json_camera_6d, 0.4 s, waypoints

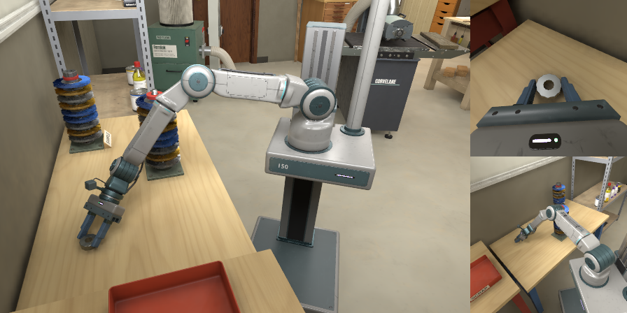R -427 242 959, -39 89 -23, -87 -26 43, 51. Base. Camera 730, 1 -85 -52
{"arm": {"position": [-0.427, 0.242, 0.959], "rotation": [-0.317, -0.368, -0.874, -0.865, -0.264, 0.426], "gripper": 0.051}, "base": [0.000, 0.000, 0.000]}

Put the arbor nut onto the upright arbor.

{"arm": {"position": [-0.420, 0.186, 0.962], "rotation": [-0.326, -0.365, -0.872, -0.859, -0.271, 0.435], "gripper": 0.041}, "base": [0.000, 0.000, 0.000]}
